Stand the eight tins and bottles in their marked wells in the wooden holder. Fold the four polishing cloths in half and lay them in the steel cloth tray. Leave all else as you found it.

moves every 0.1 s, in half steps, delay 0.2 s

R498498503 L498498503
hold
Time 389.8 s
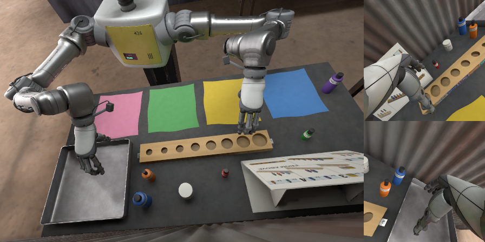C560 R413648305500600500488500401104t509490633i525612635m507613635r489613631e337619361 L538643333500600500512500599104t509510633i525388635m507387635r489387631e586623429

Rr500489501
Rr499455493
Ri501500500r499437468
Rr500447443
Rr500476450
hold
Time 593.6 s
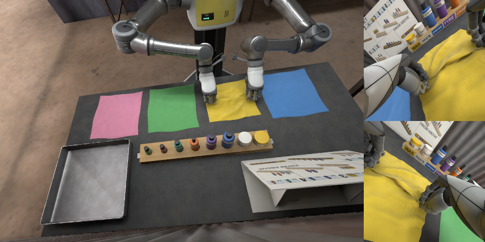C560 R517687386501600498507498400000t518547633i525561635m507559635r489554632e431613421 L563688389500600501493499600003t518453630i524437633m507431633r489433632e644657443

Rt501512495 Lt499496499
Rt501512495 Lt499496499
Rt501512495 Lt499495499i500506499m500502500r500501500
Rt501512495 Lt499494498r500501500
Rt501512495 Lt500494498r500502500
Rt501512495 Lt500493498i499507498m500502500r500502500
Rt501512495 Lt500493498
Rt501512495 Lt500492498r500501500
R499500502t501512495 L498502503t500492497i499508498m500501500r500502500
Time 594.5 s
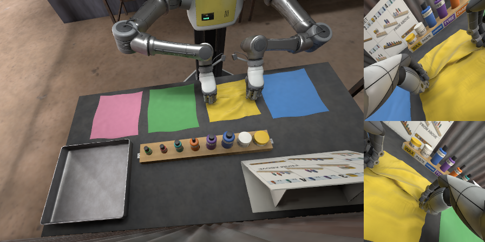C560 R517687386501600498507498400000t518547633i525561635m507559635r489554632e431613421 L563687389500600501493499600000t518452631i525438635m507435634r489438632e644656443

R499498502t501512495 L498500503t500492497m500502500
R500494503t501512495 L499496502500500500500t500492496i499509497
R500488503t501511495 L499490502t500491496i499509497r500501500
R499484502t501511495 L499486502t500491497r500501500
R499484502t501511495 L500484503t500493498
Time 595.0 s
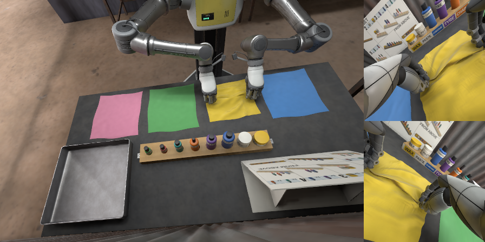C560 R517687386500600499507499400000t518547632i525560635m507559635r489554632e431612421 L563687389500600501493499600000t519451631i525438635m507437634r489440632e644656443

R500486503t501512496 L500486503t499494498m500501499
R500490503t501512496 L499490502t500494497i499508497r500501500
R499494502t501512496 L499494502t498509504i500500501m500499502r500503500
Rt501511495 Lt499506504i500503501m500501502r500506500
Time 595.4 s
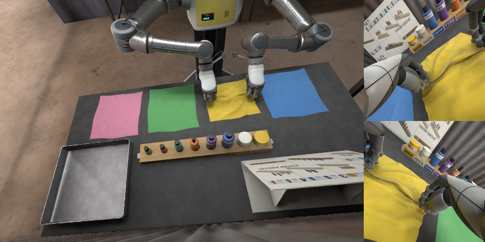C560 R517684386500600499507499400000t518547633i525560635m507559635r489554632e431611421 L563684389500600501493499600000t519448631i525439635m507438633r489441632e644655442

Rt501511495 Li499504500m500502501r500503500
Rt501511495 Li500505500m500505500
Rt501512495 Lt500499500m500505500
Rt501512495 Lm500505500
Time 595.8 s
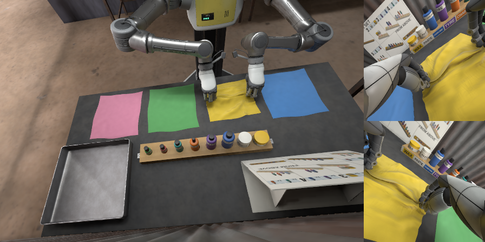C560 R517683386500600499507499400000t518547633i525560635m507559635r489554632e430610421 L563684389500600501493498600000t518455635i525442636m507439635r489445632e643655442

Rt501512495 Lt501495498i499504498m500500499
Rt501512495 Lt501492497i498505498m500500499
Rt501512495 Lt501489496i498507497m500501499
Rt501512495 Lt500495499i499504499m500500501
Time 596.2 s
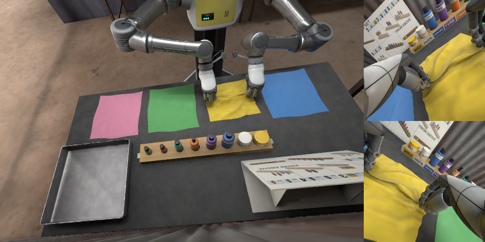C560 R517683386500600499507499400000t518547632i525560635m507559635r489554632e430610421 L563684389500600501493499600000t518455635i525444636m507443635r489445632e643655442

R499506502502500501500t501512495 L500504503
R500514500504500501500t501512495 L499512502
R500518500t501512495 L499516502t501497499i500503499
R499514502t501512495 L499514502t501490497i499507498m500502499r500504500
R500508503500500500500t501512495 L500508503t502483494i498511496m500503498
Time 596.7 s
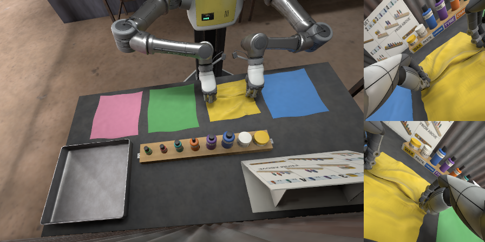C560 R517686386500600501507501400000t518547632i525560635m507559635r489554632e431611421 L563686389500600501493499600000t518454635i525444636m507443635r489445632e643655442

R500504503t501512496 L500504503t502481493i497512495m499504498
R500502500t500508497i498492497m500497499r499501500 L500502500t501487495i497508497m499502499r500499500
R500502497t499501500i499496499m500499500r499504500 L500502497t500495498i498505498m500501500
R500504497t498492501i500502500m500504500r500509500 L501502496t499505500i499497500m500497501r500493500
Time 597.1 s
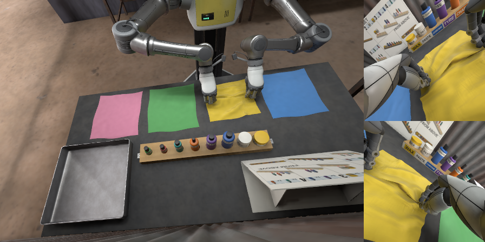C560 R517687386500600501507501400000t518547632i525560635m507559635r489554632e431613421 L563687389500600501493499600000t518451634i526444636m507444634r489448632e643657443

R500502497t499493502i500501500m500502500r500506500 L501502496t500503500i499500499m500500501r500497500
R501502496t498489502i500504500m500506501r500506500 L501502496t499505500i500496500m500497501r500495500
R501500496t499496501m500504501r500502500 L501502496i500498500m500498501r500499500
R501500496t499493501i500508501m500508501r500504500 L502502494t499506500i500494500m501493501r500495500
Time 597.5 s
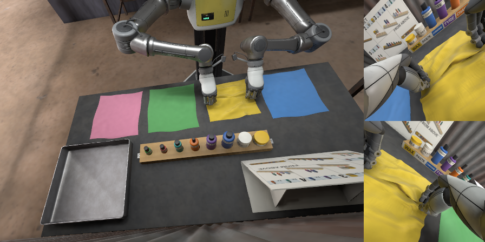C560 R517687385500600501507501400003t517541634i525560635m507561635r489562631e431613421 L563687388500600501493499600000t518455634i525443635m506444635r489443632e643657443

R501500496t499495501i500504501m500505501r500501500 Lt499504500i500496500m501495501r500499500
R501502496t499492500i500507500m500507501r500504500 L502502497t499506500i500492500m501492501r500496500
R500502497t499495500i500504500m500504501r500501500 L501500496t499505500m500493501
R500502497t499492499i500507500m500507500r500504500 L502500494t499508500i499491500m500490501r500494500
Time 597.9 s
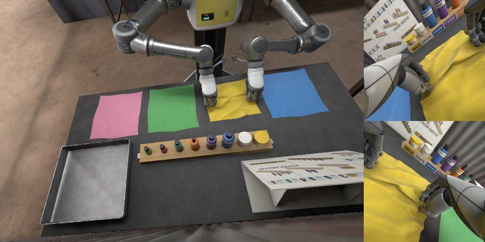C560 R517687383500600501507501400013t516536635i524565635m507566635r488565631e431613421 L563687387500600502493498600004t517460634i525440635m507441635r489440632e643656443

R499500494t499493500 L502500494i500495500m500492501r500497500
Rt498490500i501509501m500510501r500506500 L501500496t499508499i500492500m500489501r500494500
R501500496t499494500i501508500m500508501 L501500496t499507499i500493500m500490501
R501500496t499495500i501511500m499511501r500506500 L501500496t499508500i500491500m500488501r500493500
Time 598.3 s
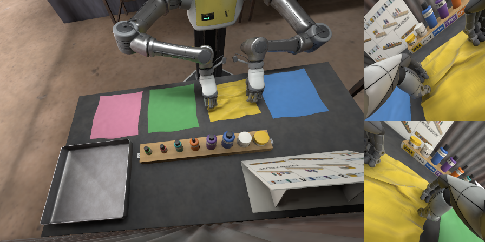C560 R517687382500600501507501400026t515529634i524571635m506571635r488569631e432613420 L563688385500600502493498600019t516467634i524432635m507433635r489435632e643656442

R501502496t500499500i500509500 L501500496t499503501i500491500m500489501r500494500
R501500496t500498500i500510500m500511500r500506500 L501500496t499503501i500490500m499487500r500492500
R499500494m500509501r500505500 L501500496i500491500m499488500r500494500
R499500494t499496500i500507500m500510500r500506500 L499500494t499505500i500491500m500487500r500492500
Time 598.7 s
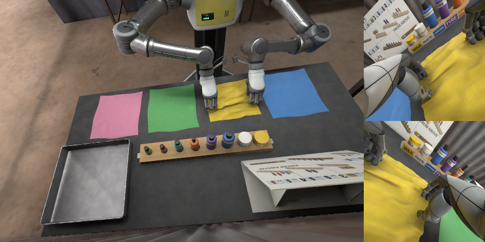C560 R517687381500600501507501400040t514524634i525580635m506579635r488576631e432613420 L563688384500600501493499600036t514475634i524422634m507423634r489427632e643656442

R501500496t499495500i500502500m500508501r500505500 L499500494r500495500
R501500496t499494500i500502500m501508500r500505500 L501500496t499507500i500492500m500491501r500494500
R501500496t499495500m501507501 L501500496t499505500i500495500m500494501
R501500496t499496500i500503500m501507501r500504500 L501500496t499505500i500494500m500494501r500495500
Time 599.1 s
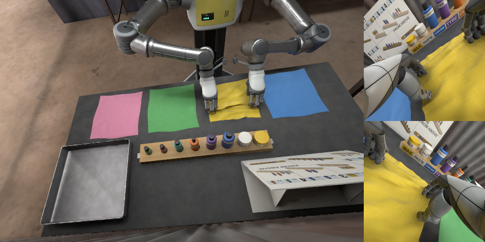C560 R517687380500600501507501400051t514520634i525587635m506587634r488583631e432613420 L563688383500600501493499600051t514479634i524413634m506411634r489418632e642656442

R501500496m500505501 L501500496i501499501
Ri499502501m500504501 Li501504501m500496501
Rt500501500i500501501m500505501 Lt500496500i500503501r500501500
R500494500t500506500i500497501m500501501r500497500 L499492502t501490499i500506500m500502501
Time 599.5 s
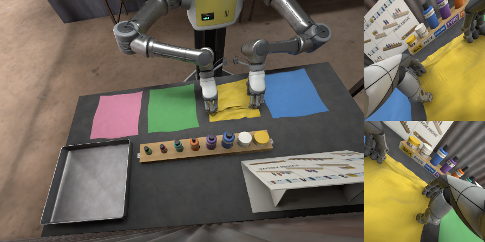C560 R517687379500600501507501400059t513515634i525589635m507590635r488587631e432613420 L564687382500600501493499600061t513485634i525407635m506408634r489413632e642656442

R499484502t501511499i500494499m500498500 L499484502500500500500t501484498i499508500m500504500
R499474502t501515498i499491499m500494499 L499474502t499504500i500502500m500505500r500498500
R500466503t500498500i500499500m500499500 L500468503t499506500i500501500m500501500r500501500
R499466504t499493501i500500501m500498501 L501466506t499508501i500501500m500502500
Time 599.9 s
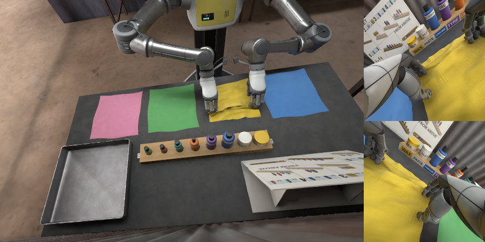C560 R517686379500600501507501400049t514523634i525585635m506590635r488585631e432612420 L563685382500600501493499600044t515473633i524415635m506411635r489414632e642655441

R499470504t499492501i501500500m500496500r500499500 L499470504t500501500i500503500m500505500r500503500
R499474504t500499501i500496500m500495500r500497500 L499474502t500498500i500505500r500504500
R500478503t500502500i500496500m500495500r500496500 L499478504t501496500i500504500m500505500r500505500e500482493
R500484503t501504500i500495500m500495500r500495500 L501482506t501496500i500505500m500504500r500505500
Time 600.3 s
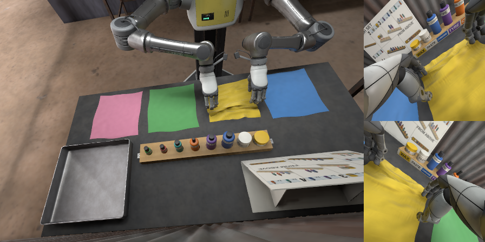C560 R517679379500600501507501400049t513519634i525583635m506585635r488584631e431609421 L563679382500600501493499600050t513482634i525417635m506415635r489416632e642652440

R499488504m500495500 L499486504t501496500m500504500
R499492504i500498500m500499500 Lt499500500i500501500m501500500
Rt500507499i500496499m500499500 Lt500495499i500503499m500501500
Rt500501500i500499500m500498500 Lt500499500i500501500m500502500
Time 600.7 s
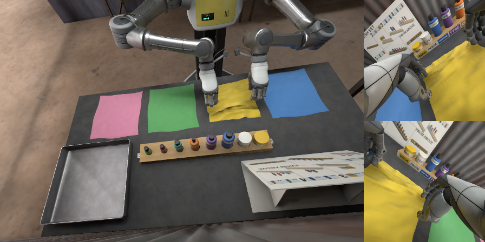C560 R517676379500600501507501400040t514523634i525578635m506580635r488579631e431607421 L564676383500600501493499600040t514477634i525422635m506420635r489421632e642649439

Rt500503500i500498500 Lt500496500i500502500m500501500
Rt500498500i500501500m500499500r500499500 Lt500501501i500499501r500502500
R501500496502500501500t500499500i500499500 L501500496t500500501i500501500m500502500
R502504487503500500500t500499500m500499500r500499500 L502502487503500500500t500497500i500502500m500502500r500503500
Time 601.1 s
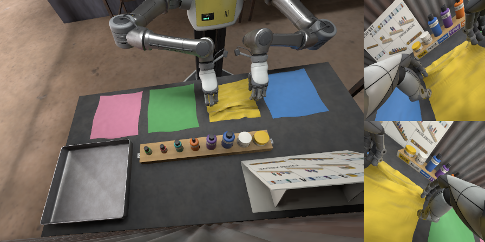C560 R517676379500600501507501400035t515526634i525576635m506578635r488578631e431606421 L563676383500600501493499600036t514474634i525424635m506421635r489421632e642649439

R502508472504500501500t500501500i500500501m500499500r500498500 L504508473504500501500t500499500i500501500m500500501
R502512462506500502500t500506499i500498499m500498499r500497500 L503512461506500502500t500498500i500502500m500502500r500502500
R503514458507500500500t500501500i500498500m500498500 L505514455507500500500t500498500i500501500m500501500
R504514456507500500500t500501500i500498500m500499500 L506514453507500500500t501493498i500504499m500502499
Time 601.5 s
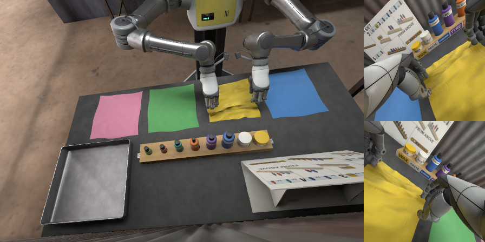C560 R517677375499600504507504400035t514526634i525576636m506577635r488577631e432607421 L564677378500600504493496600034t515473634i525425635m506422636r489425632e641649438

R503514461506500499500t500505499i500496499m500499500 L504512459504500501500t500500499i500501500m500502500
R501514467506500499500t500500501i501500500m500499500 L503512468503500502500t500502500m500503500
R502514480t500502500i500498500 L502514480502500501500
R500514493t499497501i500502501m500500501 L501516491m500501500
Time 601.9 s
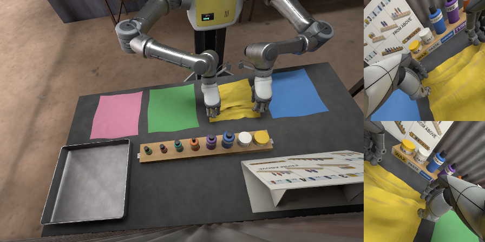C560 R518681366499599510507510401028t515530633i525572635m506575635r488575631e436611419 L565681368500600510493490599028t515470633i525427635m506425635r489425632e638648436

R500516500m500499500 L500516500
R500516503m500499500 L500516503
R500514503 L500514503
R500512503 L500512503
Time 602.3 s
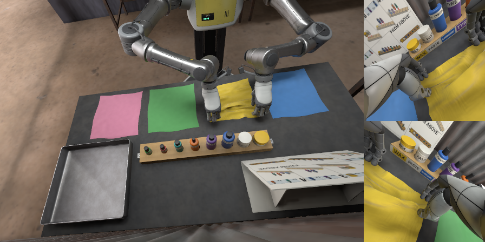C560 R518685364499599511507511401030t515528634i525573636m506575635r488575631e438613418 L565685366499599510493490599030t515473634i525426635m506426635r489425632e637650436

R500508500 L500508500
R500504497 L498504499
R500502493 L499502494
R499502487i500502500 L500502490i501498500
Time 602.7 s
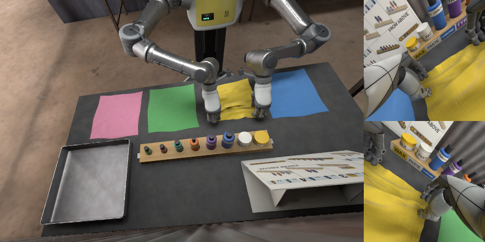C560 R518687363499599511507511401029t515528634i525572635m506574635r488575631e438615418 L565687366499599510493490599030t515473634i524427635m506426635r489425632e637651436

R500502483i500504501 L502502487
R501502481 L501500484i501497501
R501500481i500506501m500502501 L501500484t500499500i501496501m500498501
R499502480i501507501 L503500482i500496501
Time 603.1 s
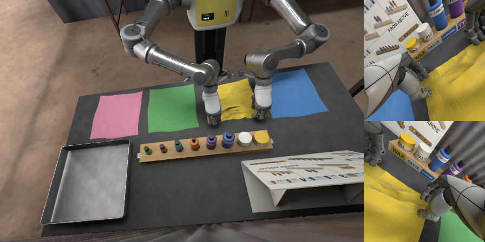C560 R519687361499599511507511401028t515527634i524570635m506572635r488575631e439615417 L565687364499599510494490599029t515473634i525429634m506428635r489425632e636651436

R499502480i501507501m500503501 L503500482i500495501
R500502478 L501500484i500495501m500498501e493490493
R502502480i501507501 L501502484i500495501
R501502481 L503502485
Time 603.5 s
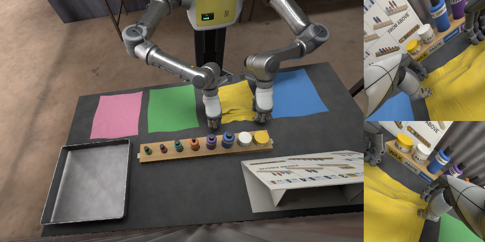C560 R519687356499599511507511401029t515527634i525572635m506573635r488575631e441616416 L565687360499599510494490599029t515473634i525428635m506427635r489425632e634650434

R501502481i501507502 L501502484m500497501
R502502480m501503502 L503502482i501494501
R500502478 L501502484
R499502480i501507501m501503501 L501502484m501496501
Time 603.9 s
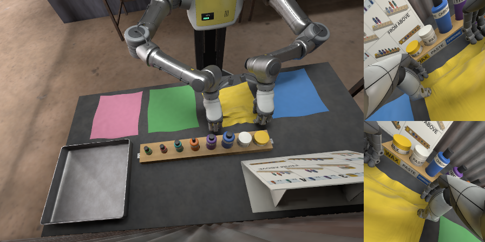C560 R519687352499599511507511401030t515527634i525573635m506573635r488575631e443617416 L566687357499599510494490599028t515472634i524428635m506427635r489425632e633649433

R500502486 L501500488i501493502
R499502492 L500500493t500500501
R500496497i500507501m500503501 L501494498m500497501
R499488502i500506501 L502488501
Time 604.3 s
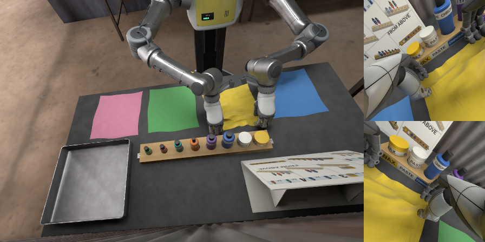C560 R519687348499599511507511401031t515527634i525574635m507574635r488575631e445617415 L566687354499599510494490599030t515472634i525426635m507426635r489425632e632648432

R499480504m499502500 L500480503t500500499m499500500
R500474510i500498500m499499499 L499474509t500500499i499503499m500502499
R500474522497500500500i500495499m499498499 L498474520498500499500i499505498
R497478532i500495499 L498478530496500499500i499505499
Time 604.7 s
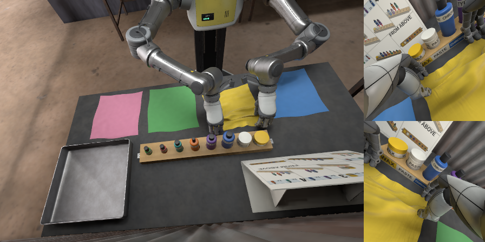C560 R519684348499599511507511401035t515527634i525580636m507576636r488575631e445616415 L566684353499599510493490599034t515472634i526421637m507424636r489425632e632647432

R496482544496500499500i500496499 L497482539496500499500m500501500
R496484551496500499500 L497484547496500499500i500501500
R497484554494500501500 L497486549496500499500
R497484554494500501500 L497486549496500499500
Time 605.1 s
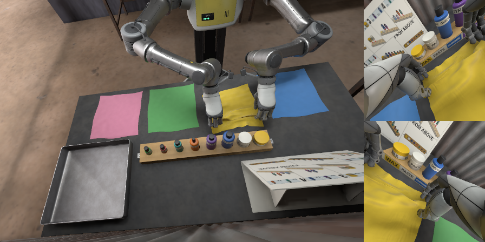C560 R519680356500600507507507401031t515527634i525574635m506575635r488575631e441612417 L566680360500600507493493600030t515472634i525426636m507426635r489425632e635647433

R497486554496500499500 L496484548496500499500e518500510
R495486553496500499500 L496486548496500499500e516498509
R496488544497500500500 L497488539496500499500
R498490530497500500500 L499492526
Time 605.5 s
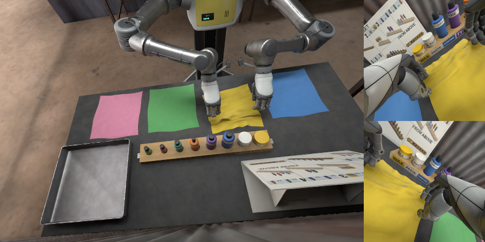C560 R518677367500600503507503400031t515527634i525574635m506575635r488575631e435609419 L565677370500600502493498600030t515472634i525426635m507426635r489425632e639648436

R500496517 L500496514500500500500
hold
L499498502
hold
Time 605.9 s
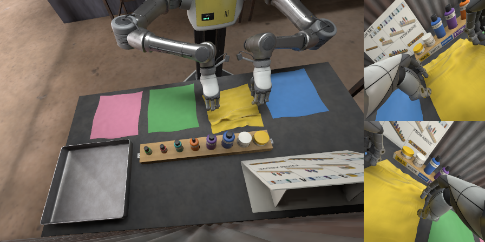C560 R518676372500600501507501400031t515527634i525574635m506575635r488575631e433607420 L565676375500600500493500600030t515472634i525426635m507426635r489425632e641648438

hold
hold
R502500497500498500500 L499500502500498500500
R502504490500496500500 L499504502500496500500
R503510482500492500500 L499512502500492500500
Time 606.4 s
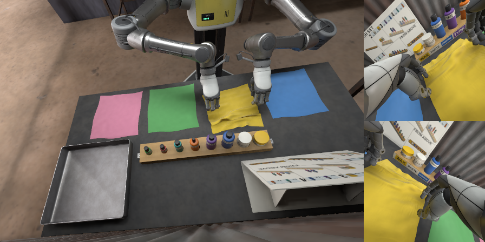C560 R518676372500600501507501400031t515527634i525574635m506575635r488575631e433607420 L565676375500600501493499600030t515472634i525426635m507426635r489425632e641648438

R503516475500490500500 L499516502500490500500
R504520473498490499500 L500520500500490500500
R504522476498490499500 L500522500500490500500
R502524487 L499524502
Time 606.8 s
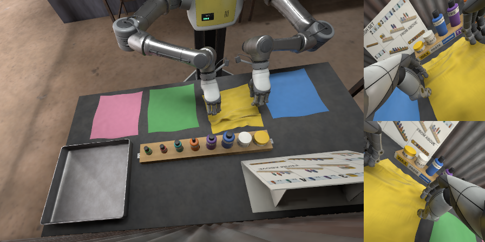C560 R518679367499600501513501401031t515527634i525574635m506575635r488575631e434609420 L564679375500600501487499599030t515472634i525426635m507426635r489425632e640650437

R499524494 L499526502498498499500
R498522499498498499500 L499524502
R499518502 L499518502
R500514503 L500514503
